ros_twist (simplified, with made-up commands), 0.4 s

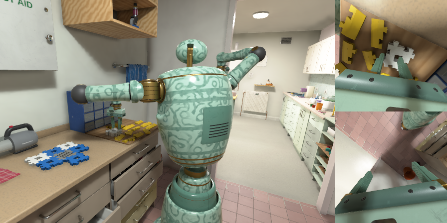R 327 -467 328, 0 0 -100, 0 100 0, 110. L 442 311 64, -1 1 -100, 72 69 0, 37. Base. Camera -662 593 445, 83 -50 -24, -51 -86 4

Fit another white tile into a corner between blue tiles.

right_twist: {linear: {x: 0.000, y: 0.000, z: 0.000}, angular: {x: 0.00, y: 0.00, z: 0.00}}
right_gripper: {position: 0.110}
left_twist: {linear: {x: 0.011, y: -0.016, z: -0.016}, angular: {x: 0.00, y: 0.00, z: 0.00}}
left_gripper: {position: 0.037}
cmd_vel: {linear: {x: 0.000, y: 0.000}, angular: {z: 0.000}}
